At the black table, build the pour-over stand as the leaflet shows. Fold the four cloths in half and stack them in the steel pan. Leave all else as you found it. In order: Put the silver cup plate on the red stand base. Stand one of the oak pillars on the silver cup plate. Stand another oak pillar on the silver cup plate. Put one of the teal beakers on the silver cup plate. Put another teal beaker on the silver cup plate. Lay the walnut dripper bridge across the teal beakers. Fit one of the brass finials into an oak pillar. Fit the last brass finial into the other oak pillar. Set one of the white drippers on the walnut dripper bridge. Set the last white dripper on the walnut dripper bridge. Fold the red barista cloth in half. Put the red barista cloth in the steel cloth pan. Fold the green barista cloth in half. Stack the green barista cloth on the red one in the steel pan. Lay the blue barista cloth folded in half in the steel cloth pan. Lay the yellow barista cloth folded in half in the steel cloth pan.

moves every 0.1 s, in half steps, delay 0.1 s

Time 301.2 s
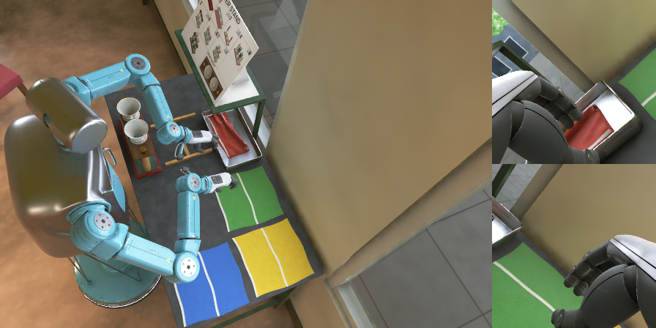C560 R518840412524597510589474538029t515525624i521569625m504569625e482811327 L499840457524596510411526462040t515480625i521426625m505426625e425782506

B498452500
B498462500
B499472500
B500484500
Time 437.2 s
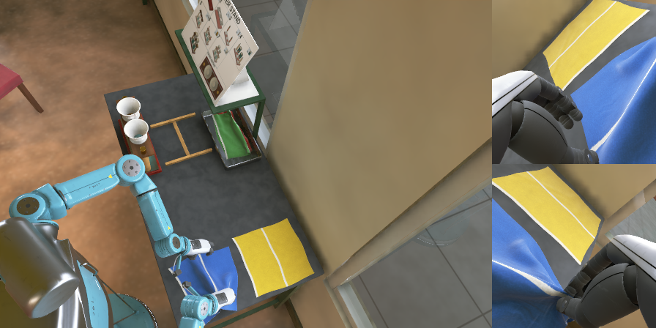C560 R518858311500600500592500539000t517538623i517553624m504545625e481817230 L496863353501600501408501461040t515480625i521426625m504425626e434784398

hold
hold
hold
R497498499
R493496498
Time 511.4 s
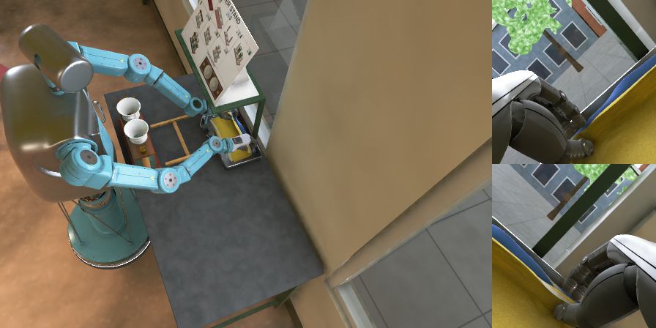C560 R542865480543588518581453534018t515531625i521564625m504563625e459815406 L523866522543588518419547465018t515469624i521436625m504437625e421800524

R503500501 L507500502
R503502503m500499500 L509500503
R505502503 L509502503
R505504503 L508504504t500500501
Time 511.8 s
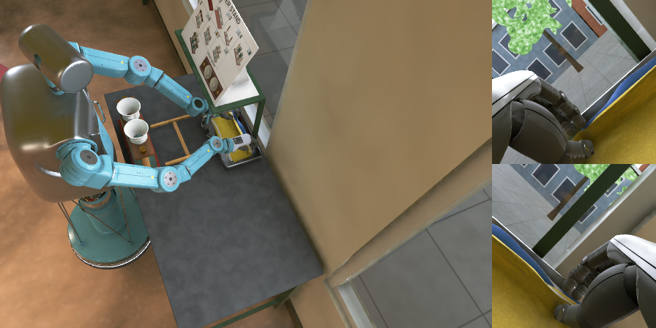C560 R543866480543588518581453534017t515531624i521563625m504563625e459815407 L525866523543588518419547465017t515469624i521437625m504437625e422800522

R505504503 L507504502
R505504503 L506504504
R503504501 L505504503
R502506499 L504506501
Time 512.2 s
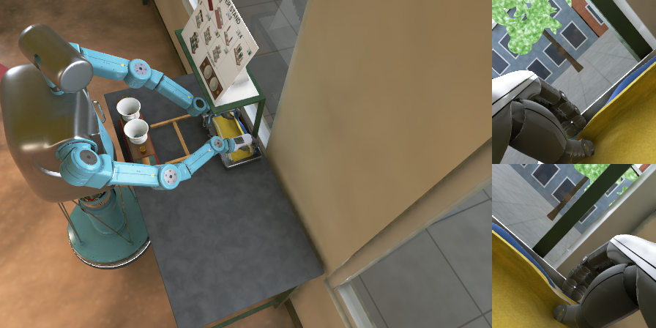C560 R544867481543588518581453534017t515530624i521563625m504562625e459814409 L526867523543588518419547465017t515469625i521437625m504437625e422801518

hold
L500502500
Le496506501
R500496500 L501496502
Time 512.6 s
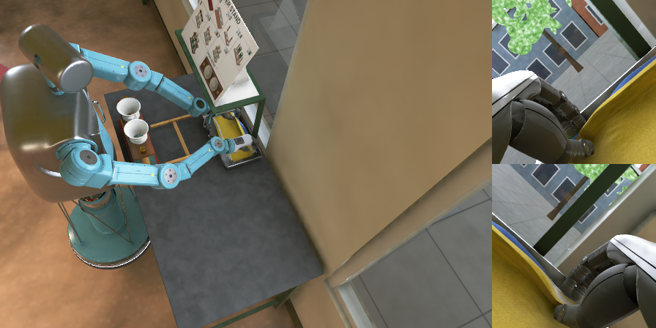C560 R544867481543588518581453534017t515530624i521563625m504562625e459814410 L526867523543588518419547466016t515469625i521437626m504437625e422802516

R500492500 L498492501t500501499
R497490499 L497488499
R497486499e510494484 L497486499
R495486497e509494482 L497486499
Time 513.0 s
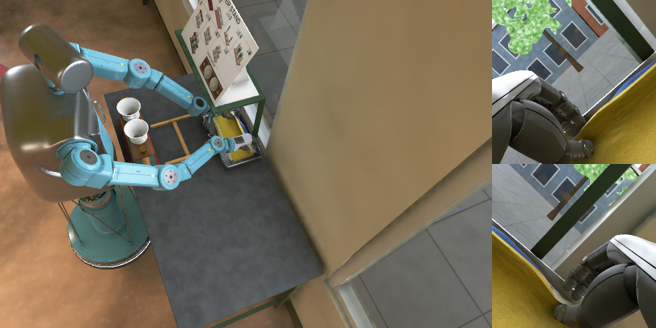C560 R544865481543588518581453534017t515530624i521563625m504562625e460813408 L526865523543588518419547465017t515469624i521437626m504437625e422801520

R497490499e505496490 L497490499t500500501
Re501500496
hold
hold
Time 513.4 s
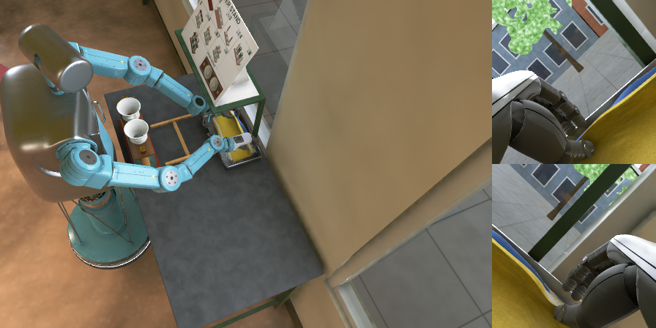C560 R544864480543588518581453534017t515530624i521563625m504562625e461813407 L525864523543588518419547465017t515470625i521437626m504437625e421800522

R500498500
hold
hold
R497488499 L496488499
R492476496501500497500m500501500 L491476497501500497500i500499500
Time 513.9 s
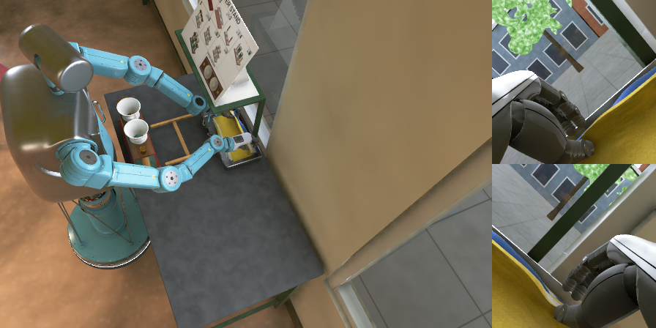C560 R544863480543588518581453534017t515530624i521563625m504562625e461813406 L525864523543588518419547465017t515469625i521437626m504437625e421800523

R482468491503500495500 L482468495503500495500
R473468488503500495500t500499500i500501500m500502500 L474466490503500495500t500501500m500499501
R463468483m500501500 L462466487i500499500
R455472479 L453472484m500499500
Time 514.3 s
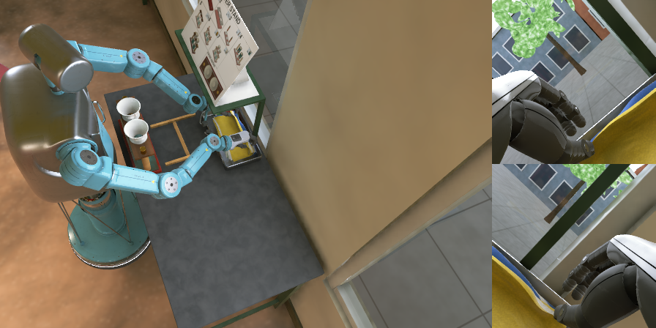C560 R539857479546587520580450534019t515530624i521564625m504564625e461815397 L521857521546587520420550466018t515470625i521436626m504436625e418797534

R450476476 L448476483
R450478476 L450476481
R450478476 L450478481
R450478476 L448478481
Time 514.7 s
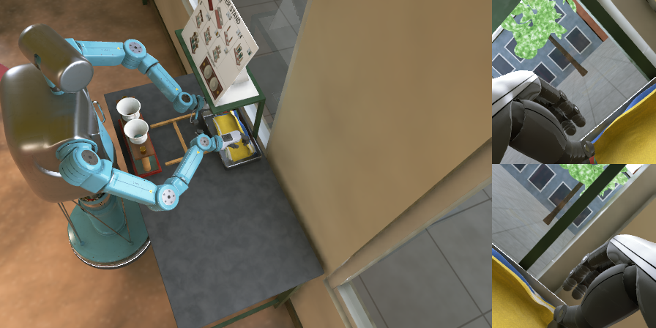C560 R530852474546587520580450534019t515529624i521564625m504564625e459817389 L512852518546587520420550466019t515470625i521436626m504436625e415796541

R451478478e496500461 L448478481
R451478478499500503500 L449480479499500503500
R450480476497500505500 L449480479497500505500e488486521
R450482476496500508500 L449480479496500508500e490484520
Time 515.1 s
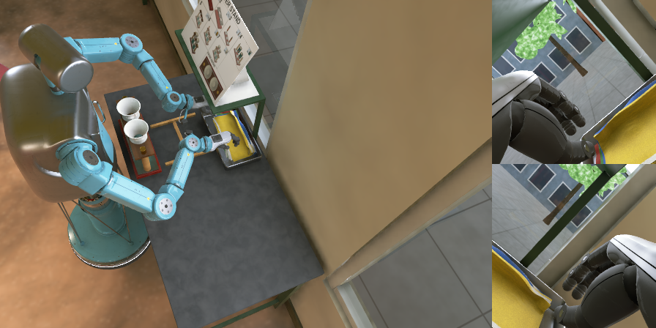C560 R520847469545587520580451534020t515529624i521564625m504564625e458818381 L501847514546587519420550466019t515470625i521436626m504436625e410795547

R450480476496500508500 L449480479497500509500e491488518
R450480476497500509500 L449482479497500509500e490492516
R453476477495500510500 L451478480495500510500e492488515
R453474479494500513500 L454474481494500513500e495484512
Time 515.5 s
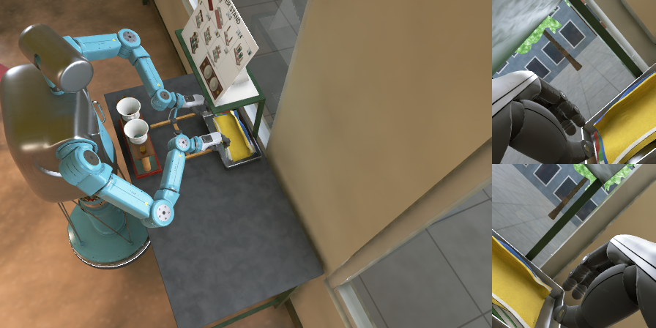C560 R509843464541590518583456535020t515529624i521564625m504564625e457818375 L490843510541590517417544465019t515470625i521436626m504436625e408793551

R460476481494500513500 L461476483496500514500
R467480483495500512500 L466478486495500512500
R475484487497500509500 L475484487497500509500
R482488491496500508500 L482488491498500507500
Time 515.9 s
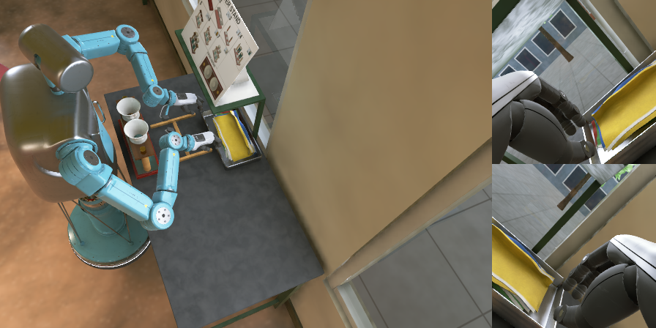C560 R500839460533593514586464537020t515529624i521564625m504564625e457816372 L481839506533593514414536464020t515470625i521436626m504436625e407790553

R491494497 L491494497
hold
R500500500
hold
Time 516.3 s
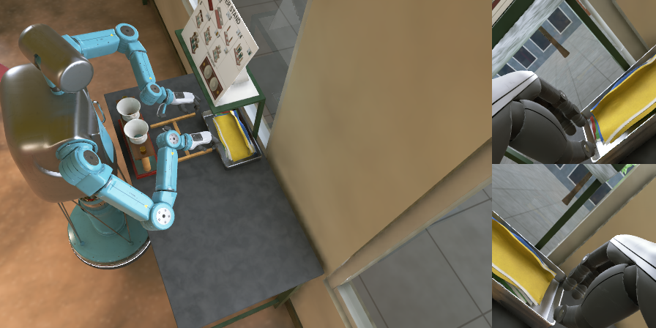C560 R498837459530595513587468537020t515529624i521564625m504564625e458816372 L478837505530594513413533463020t515470625i521436626m504436625e407789554

hold
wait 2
B499496500
B498488500
B496478501
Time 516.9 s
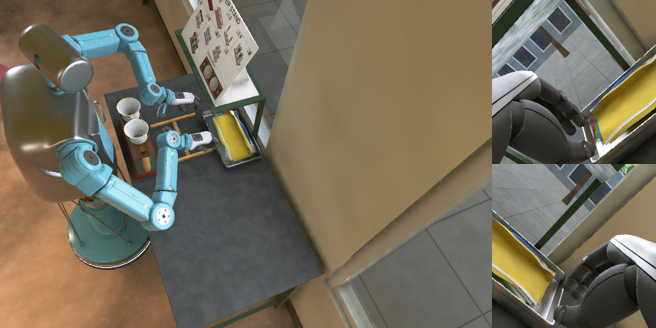C560 R498837457530595512587468537020t515529624i521564625m504564625e458816370 L479837503530594513413533463020t515470625i521436626m504436625e407789552

B494469501
L501500496 B492461501
B491453501
B490447501
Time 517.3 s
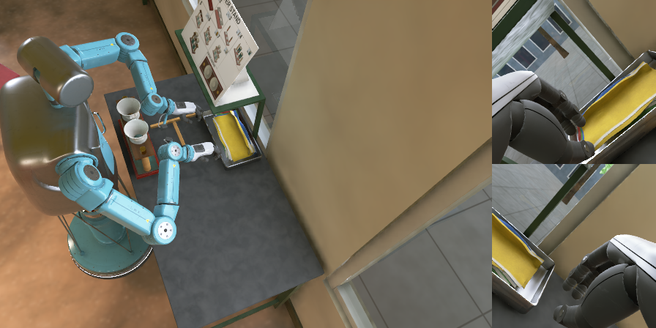C560 R501837444530595513587468537020t515529624i521564625m504564625e461816359 L481837490530594513413533463020t515470625i521436626m504436625e409789541

B490442501
B489438501
B488435501
B487433502
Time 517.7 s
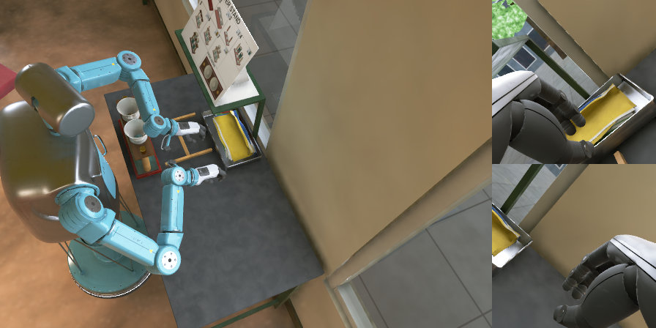C560 R507837418530595513587468538020t515529624i521564625m504564625e467816334 L487837464530594513413533463020t515470625i521436626m504436625e415789516

B487432502
B488433502
B488435501
B488438501
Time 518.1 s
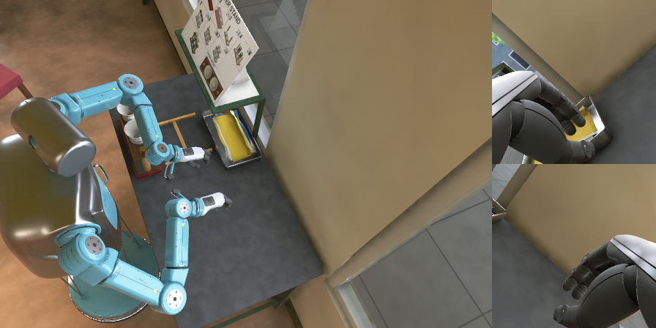C560 R513837389530595513587468538020t515529624i521564625m504564625e473816305 L493837435530594514413533462020t515470625i521436626m504436625e421789487

B489442501
B490448501
B492454501
B493461501
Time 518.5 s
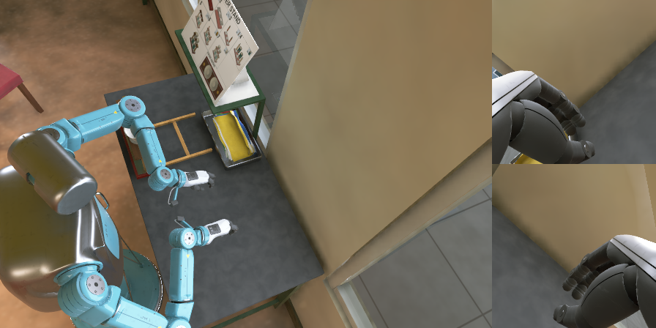C560 R518837365529595513587468538020t515529624i521564625m504564625e479816280 L498837411530594514413533462020t515470625i521436626m504436625e426789461

B494469501
B496478501
B498486500
hold
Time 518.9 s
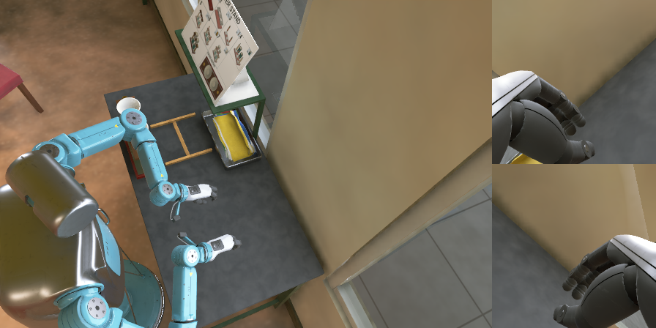C560 R521837353529595513586468539020t515529624i521564625m504564625e483816266 L501837399530594514414533462020t515470625i521436626m504436625e429789447

hold
hold
hold
hold
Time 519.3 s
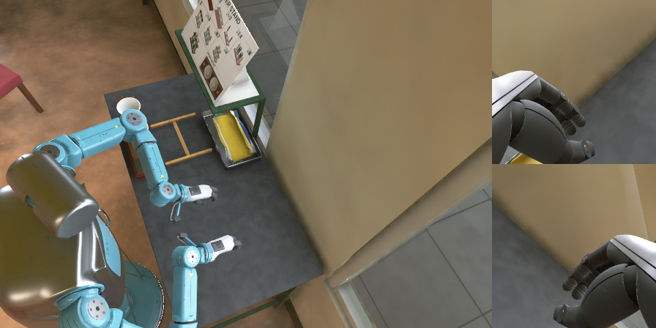C560 R521837353530595513586468539020t515529624i521564625m504564625e483816265 L501837399530594514414533462020t515470625i521436626m504436625e429789446

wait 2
Rm500501500
Rt501494500i500506500m500506500 Lt500506500i500495500m500495500
Rt501488500i500512500m500512500 Lt500511500i500489500m500489500
Rt500484500i500516500m500516500 Lt500516500i500485500m500484500
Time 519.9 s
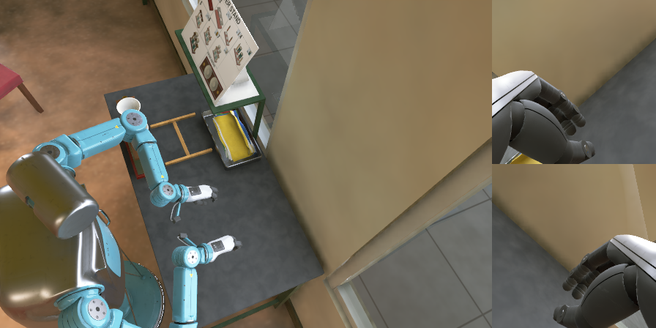C560 R522837353530595513586468539026t515527624i521567625m504568625e483816265 L501837398530594514414533462025t515473625i521433626m504433625e429789446

Rt500482500i500517500m500517500 Lt500517500i500483500m500483500
Rt500482500i500517500m500517500 Lt500518500i500482500m500483500
Rt500482500i500518500m500517500 Lt500518500i500482500m500483500
Rt500486500i500513500m500513500 Lt500515500i500486500m500486500
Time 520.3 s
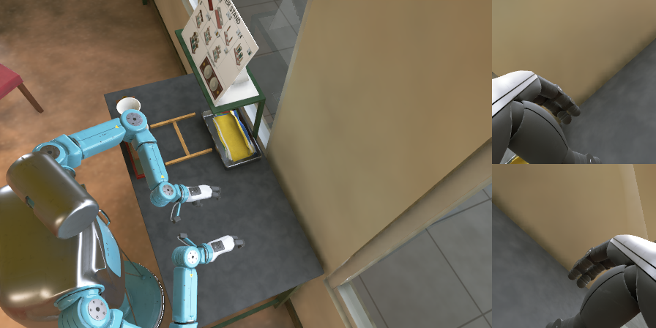C560 R521837353530595513586468539069t515505625i521589625m504589626e483816265 L501837398530594514414533462067t515494625i521411626m504412625e429789446

hold
hold
hold
hold
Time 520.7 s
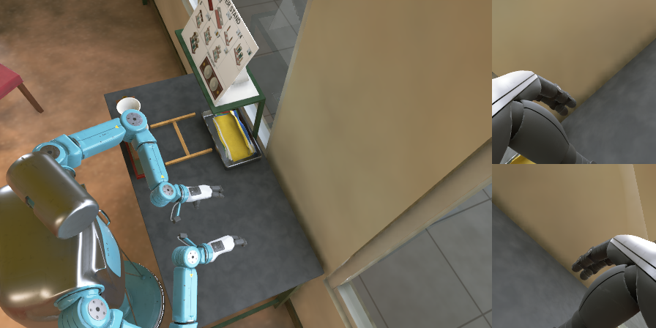C560 R521837353530595513586468539090t515494625i521599625m504599626e483816265 L501837398530594514414533462090t515506625i521400626m504401625e429789446

hold
hold
hold
hold
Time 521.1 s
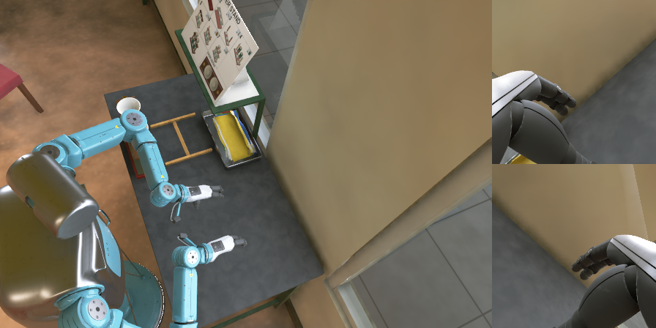C560 R521837353530595513586468539090t515494625i521599625m504599626e483816265 L501837398530594514414533462090t515506625i521400626m504401625e429789446

hold
hold
hold
hold
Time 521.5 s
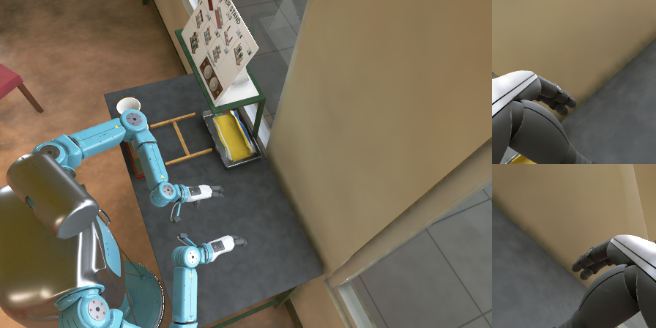C560 R521837353530595513586468539090t515494625i521599625m504599626e483816265 L501837398530594514414533462090t515506625i521400626m504401625e429789446

done
